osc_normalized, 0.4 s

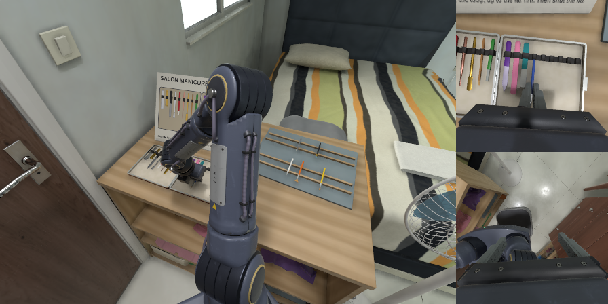R 240 -259 322, 0 0 -100, 0 -100 0, 110. L 87 593 25, 27 27 -92, 72 -69 0, 5. Base. Head 67 44. Camera 2 77 660, 28 66 -70, 92 -39 0

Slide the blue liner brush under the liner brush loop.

[0.000, 0.000, 0.000, 0.000, 0.000, 0.000, -1.00, 0.102, 0.102, -0.004, 0.000, 0.000, 0.000, 1.00, 0.000, 0.000, 0.000, 0.000, 0.000]
